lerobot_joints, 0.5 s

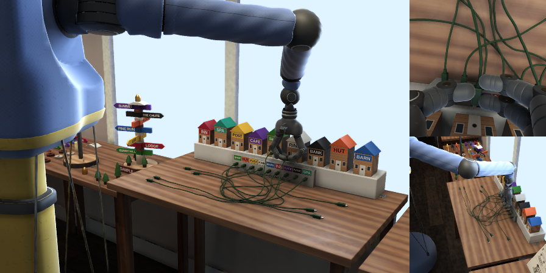R joints 79 67 -101 80 -67 -1 30, 718 -687 110, 1 0 -100, 30 96 1, 4, tips 0 -15 158, 15 11 159, -15 12 160. Torso joints 886. Base. Camera -1038 -844 649, 93 27 -25, 28 -96 0
{"j1.pos": 78.6, "j2.pos": 67.0, "j3.pos": -100.9, "j4.pos": 79.8, "j5.pos": -67.2, "j6.pos": -1.2, "j7.pos": 30.3, "grip.pos": 3, "thumb_x.pos": 0.0, "thumb_y.pos": -14.9, "thumb_z.pos": 158.5, "index_x.pos": 15.2, "index_y.pos": 10.7, "index_z.pos": 159.1, "middle_x.pos": -15.2, "middle_y.pos": 12.4, "middle_z.pos": 159.9, "t1.pos": 886.0, "forward.pos": 0.0, "left.pos": 0.0, "turn_left.pos": 0.0}

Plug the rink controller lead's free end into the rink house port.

{"j1.pos": 78.4, "j2.pos": 65.7, "j3.pos": -100.7, "j4.pos": 77.6, "j5.pos": -66.9, "j6.pos": -1.1, "j7.pos": 29.5, "grip.pos": 0, "thumb_x.pos": 0.0, "thumb_y.pos": 0.5, "thumb_z.pos": 148.4, "index_x.pos": 15.2, "index_y.pos": -1.1, "index_z.pos": 152.3, "middle_x.pos": -15.2, "middle_y.pos": -1.6, "middle_z.pos": 152.0, "t1.pos": 886.0, "forward.pos": 0.0, "left.pos": 0.0, "turn_left.pos": 0.0}
